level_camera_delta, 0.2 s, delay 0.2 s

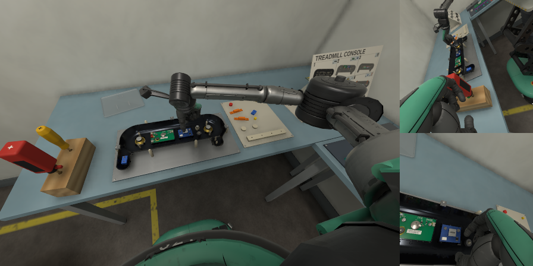R -47 418 367, -3 99 -15, 15 16 98, 19, tips 15 23 124, 15 71 125, 6 44 74, -10 41 66, -21 39 59. L -522 293 96, 0 100 -1, -87 0 -49, 16, tips 17 -25 107, 17 -68 108, 6 -43 74, -10 -41 66, -21 -39 59. Base. Head -15 47. Camera 516, 2 79 62, 100 -2 0

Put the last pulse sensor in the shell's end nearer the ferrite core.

R588500544504516497501t500500500i500500500m500500500r500500499l500500500 L500500500500500500499t500500500i500500500m500500500r500500500l500500500
